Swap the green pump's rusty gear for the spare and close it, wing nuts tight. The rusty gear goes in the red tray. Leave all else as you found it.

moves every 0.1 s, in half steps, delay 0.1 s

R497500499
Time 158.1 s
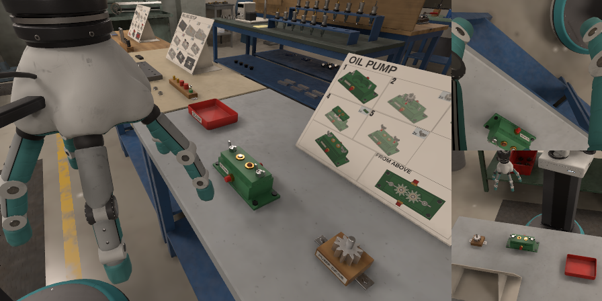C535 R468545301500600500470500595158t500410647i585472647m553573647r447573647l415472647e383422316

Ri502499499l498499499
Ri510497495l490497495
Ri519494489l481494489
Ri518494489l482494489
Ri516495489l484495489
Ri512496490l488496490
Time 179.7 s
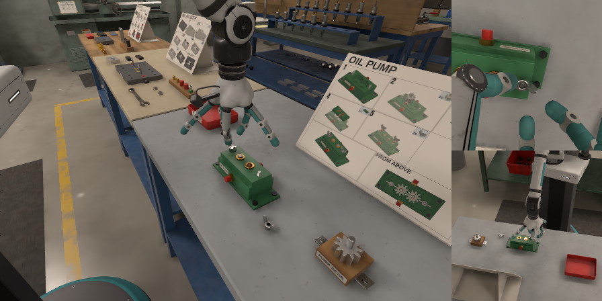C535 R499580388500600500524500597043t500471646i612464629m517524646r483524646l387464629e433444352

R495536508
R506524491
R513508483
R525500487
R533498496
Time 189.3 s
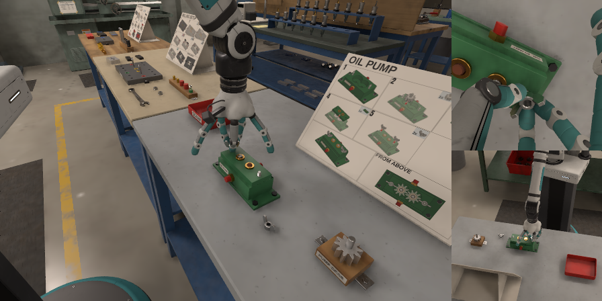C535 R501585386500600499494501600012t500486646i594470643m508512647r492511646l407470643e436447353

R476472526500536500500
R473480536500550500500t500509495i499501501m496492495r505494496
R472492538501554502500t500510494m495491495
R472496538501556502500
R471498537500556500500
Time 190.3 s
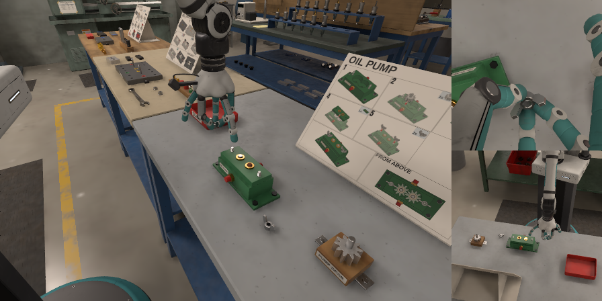C535 R488580404500600499567501574012t500486646i589471645m509512646r493511646l410471645e428444360

R471520537500554500500
R472542534500552500500
R477560531502546499500
R484574519502530499500
R491578508500514500500
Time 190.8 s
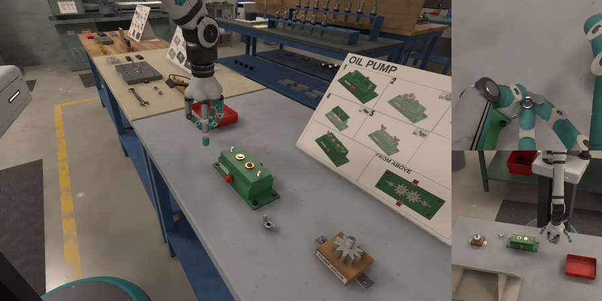C535 R481588414500600500594500534012t500486646i589471645m509512646r493511646l410471645e428449368

R494562499
R498538497502502499500t500507497m496493496r503495498
R498520497t500502499m499497499r501498499
R498510497t500499500m500501500r500500499
R499504498r500501499
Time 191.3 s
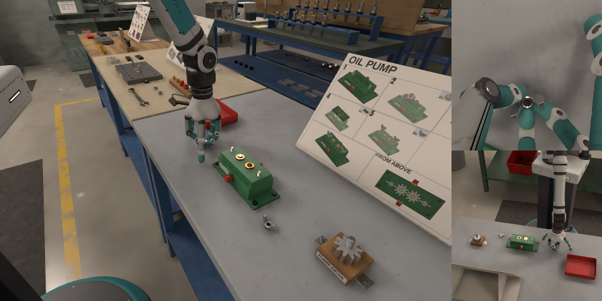C535 R480602415500600500596500527012t500486646i589471645m509512647r492511646l410471645e432457373

R499502498t500500499m501501499
Rt500500499r499501500
Rt500497499m502503500r498503500
Rt500492500i508497496m505506500r495506500l492498496
R498496497t500497501i512496493m502502501r498502501l488496493
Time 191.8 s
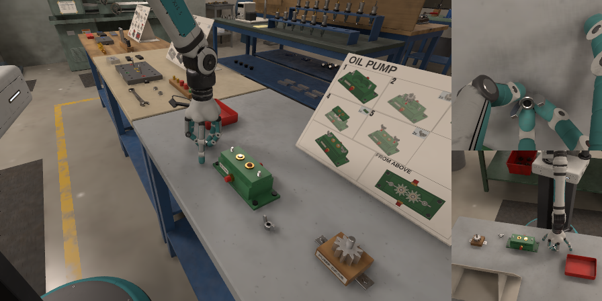C535 R480603415500600500596500528016t500484646i589471645m510514646r491513646l410471645e432458373

R498484497t500496501i516495491m502503500r497504501l484495490
R498468497t500495501i515495490m503504501r496505501l485495490
R500444496t500491500i512496491m505507500r494508500l488496491
R503426493t500489500m507509500r493509500
R511420479500496500500t500488500i504499496m507510500r493510500l497499497
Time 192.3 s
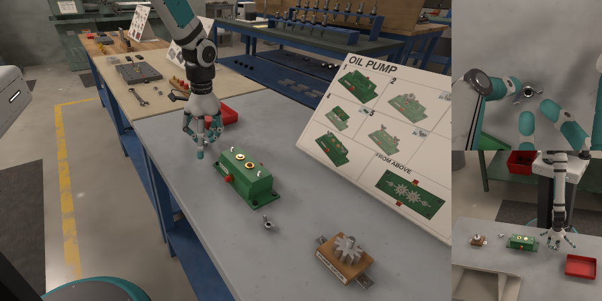C535 R480596415500600500596500528033t500475647i608465634m514520647r486520646l391464633e430453371

R522428460498492501500t500488500i503499497m507510500r493510500l497499497
R542448434500488500500t500488500i503499497m507510500r493510500
R559472412500486500500t500489500m507510500r493510500
R565488399498482501500
R568496397500482500500i503499497
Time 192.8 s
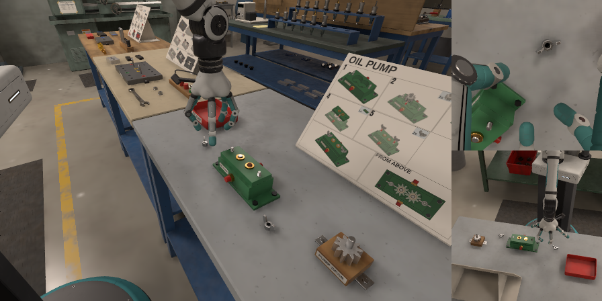C535 R489581402500600500594500535068t500457647i610464631m525534647r476534646l389464631e429444359

R566500398500482500500r498502500
R562500403500484500500r499501500
R549500423499486498500
R534500444499490498500
R517500471
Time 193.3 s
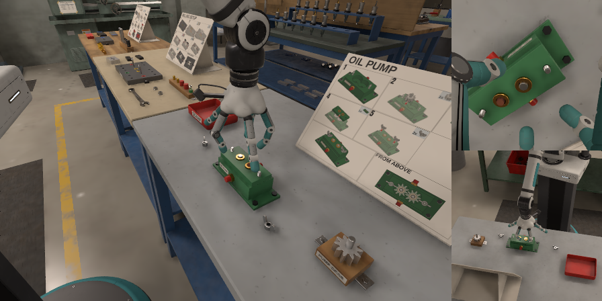C535 R507580377500600501587500550078t500453647i611464631m527538647r472538647l389464631e437445348

hold
hold
hold
hold
R499520498
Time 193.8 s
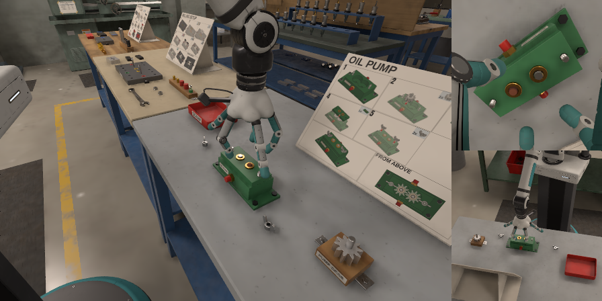C535 R509580374500600500586500551078t500453647i611464631m527538647r472538647l389464631e438446346

R499542498
R497550499
R497542499t500502500i502499498m499498500r501499500
R498528497t500505500m497496500r503496500
R498516497t500505500
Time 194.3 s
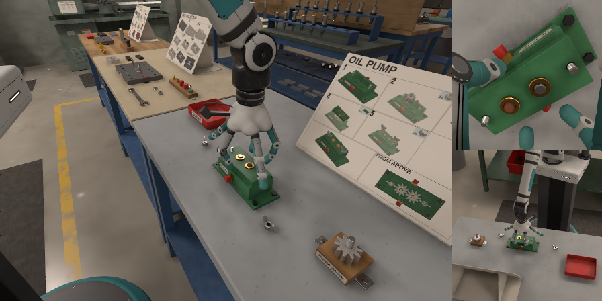C535 R509589374500600500586500551078t500453647i611464631m527538647r472538647l389464631e442451348

Rt500505500i501500499m497496500r503496500
Rt500505500m497496500r503496500
Rt500505500m497496500r503496500
Rt500505500m497496500r503496500
Rt500500499m500499500r503496500
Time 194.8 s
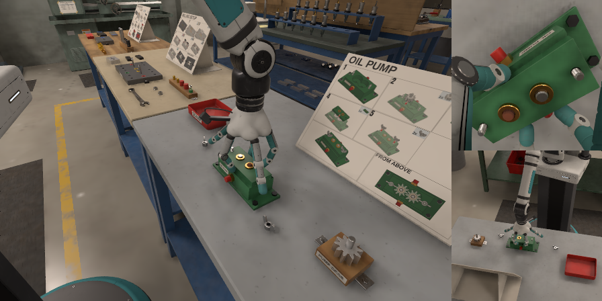C535 R509591374500600500586500551063t500460647i611464631m523532647r477532647l389464630e443452348

Rt500510496i500500499m495493497r505493497l500500499
Rt500521492i498501502m489485494r510486494l503501502
Rt500529487i495502504m485479489r513481490l505502505
Ri494502505m487480491l506502505
Ri494502505m489479491r511480491l505502504
R499496498i494502505
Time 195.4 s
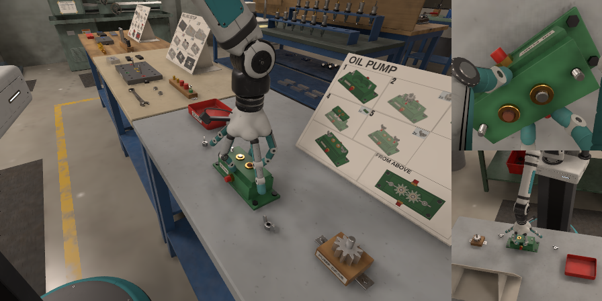C535 R509592374500600500586500551057t500463646i606466635m520531646r480531646l395466636e443452348

R499488498m490479491l504501503
R499476498
R494450499m491479490r509480491
R485434502
R450438514
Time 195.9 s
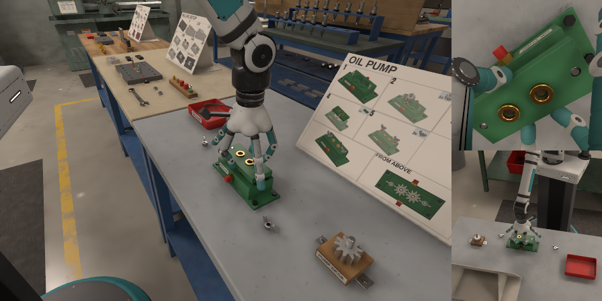C535 R509587374500600500586500551057t500463646i600468640m519530646r480530646l400467640e440449348

R415462529m492478490r508479491
R391482537
R381494540
R380504541
R386516540m493477490r507479491
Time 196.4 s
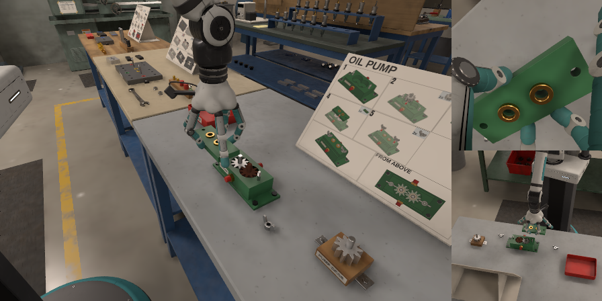C535 R487579382501600500586499551057t500462646i600468640m520530646r480530646l400467640e426437349

R410540530
R441562518
R471578506
R488578500r506478491
R496560498
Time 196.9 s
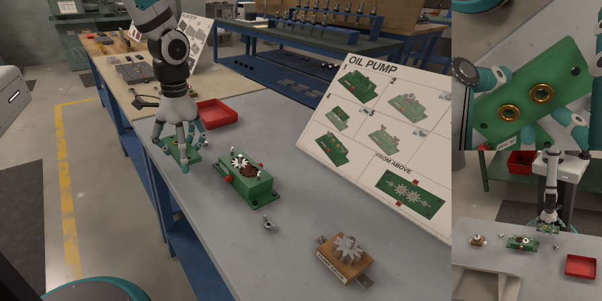C535 R467592389500600500586500551057t500462646i600468640m520530646r480530646l400467640e424440358

R498540497t500521491m495482493r504483494
R498520497t500508498m498494499r502494499
R498508497t500499500m501500500r500501500
Rm501501500
R499500498r500501500
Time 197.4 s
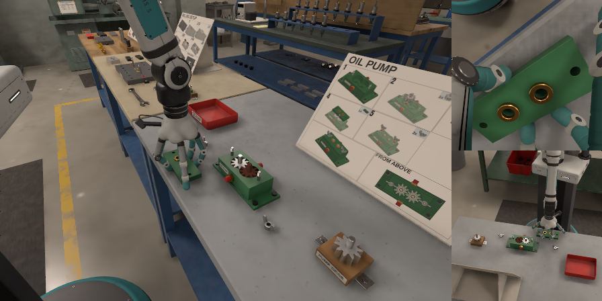C535 R466603389500600500586500551059t500460647i600468640m520530646r480530646l400467640e430447362

Rt500500499m501501500r499501500
Rt500498500m502502500r498502500
Rt500495500i504499497m505506500r495505500l496499497
Rt500494500i506498495r495505500l492497493
R499498498t500499500i509497492m502502500r497502500
R499486498t500498500m503502500r497503500l494498495
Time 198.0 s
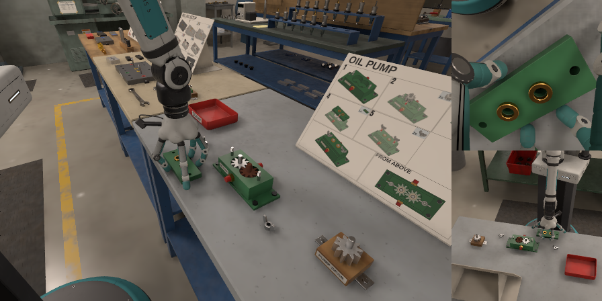C535 R467603389500600500586500551073t500454646i603467637m525536646r475536646l398467638e430447362

R498468497i507497494l494498496
R498444497t500499500i505498496l489497491
R501424494t500502500i504499497m499498500r500499500l491498492
R515418491t500506500m497495500r503495500
R532422483t500509500m494492500r505492500
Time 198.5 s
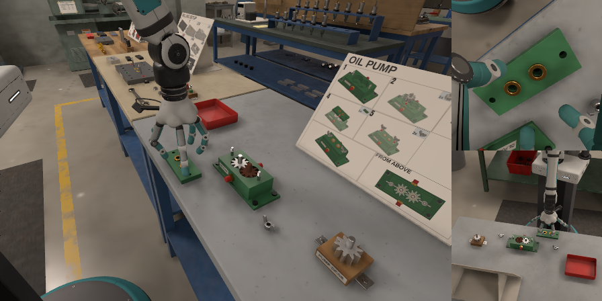C535 R467589389500600500586499551075t500455646i613464629m527536646r474537646l388464630e424439358

R561440469t500510500m493491500r506491500
R589460457t500511500m493491500r506491500
R604482448t500511500m493491500r506491500
R610494446t500511500m494492500r506491500
R607500446t500506498i499500501m497495498r503496499l502500502
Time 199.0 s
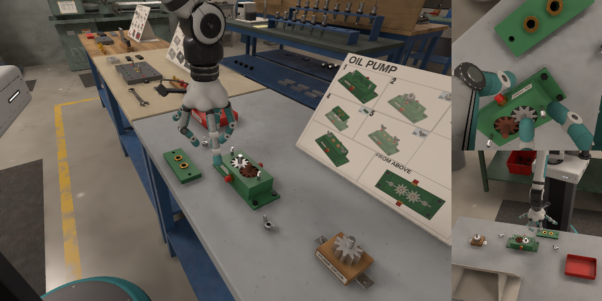C535 R488578379500600500586500551044t500470647i613464629m517524647r482525646l387464629e425436348

R602500449t500501500i500499500m500499500r500500501l500499500
R580500458t500501500m499498500r501499500
R557500470499500498500t500501500m499499500r501498500
R527500483t500512495i498501502m493491496r507491495l503501503
Rt500501500i500500499m499499500r501498500l500501500
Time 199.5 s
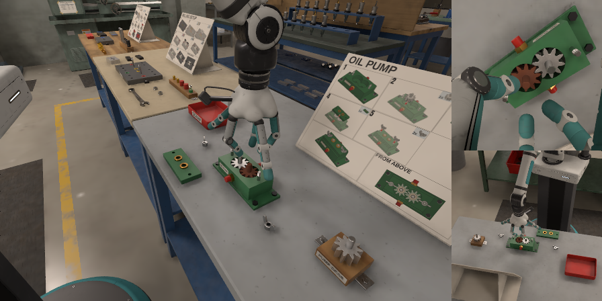C535 R511578369500600500586500551035t500475646i612463630m515520646r484521646l387463629e437444344

R497500499t500503499i500501500m498497499r502497499l501501501
Rt500507497i498501502m496494497r504494497l503501502
Rt500498501i503499497m501501501r499502501l498499498
Rt500495503m503504502r498503502
R498514497m504506503l496499497
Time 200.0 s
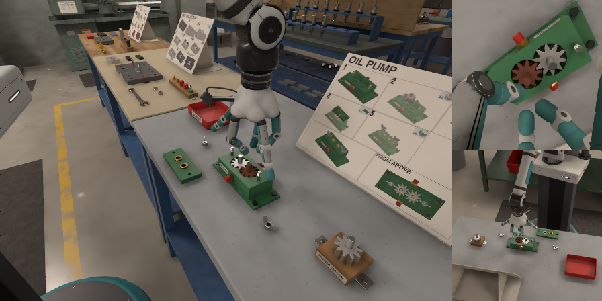C535 R511578369500600500586500551022t500482644i609465633m511515644r488516644l392465633e437445344

R497538499l496499496
R497554499i504499496l498499498
R499554498
R498542497t500504500i503499497m498498500r502498500
R498524497t500506499m498497500r503497500
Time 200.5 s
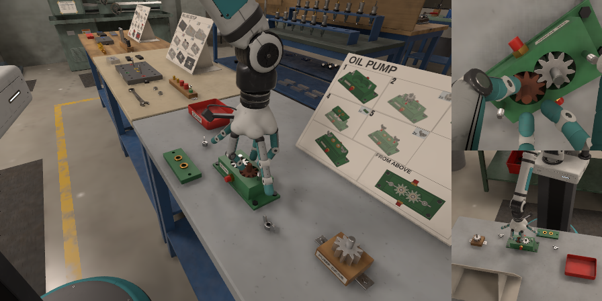C535 R511589369500600500586500551032t500476647i610464632m514519646r486519646l387463629e442450345

R499510498t500506500m497496500r503496500
R499502498t500505500m497496500r503496500
Rt500504500m497496500r503496500
Rt500505500m497496500r503496500
Rt500505500m497496500r503496500
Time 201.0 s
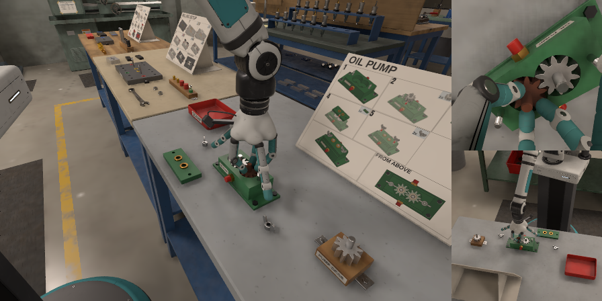C535 R511591369500600500586500551018t500484647i610464632m510514647r490514647l387463629e443452346

Rt500505500m497496500r503496500
Rt500502500m497496500r503496500
Rt500500499m497496500r503495500
Rm500499500r503495500
Rt500505498m498497498r502497498
Rt500512494i500500499m495493494r505494494l503501503
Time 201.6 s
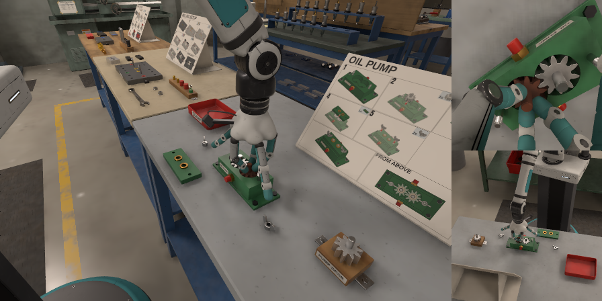C535 R511591369500600500586500551009t500486647i610464632m508510647r493509648l387463629e443452346

Rt500514493i496501503m493491494r506493493l507502506
Ri494502505r506492493l507503506
Ri494502504l507502506
Ri497501502m494491494l506502505
Ri499501501l506502505
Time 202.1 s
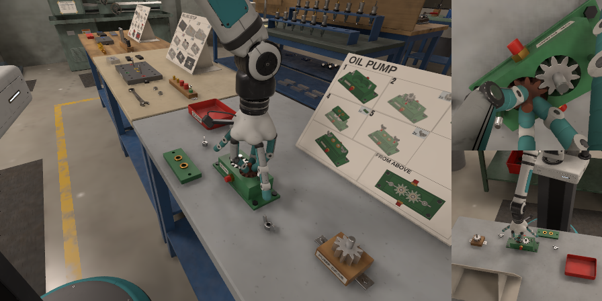C535 R511591369500600500586500551007t500489646i600467640m507510647r493509646l394466635e443452346

hold
hold
R499490498t500513493i501499499m493490493r507491494
R499476498
R499456498t500513492
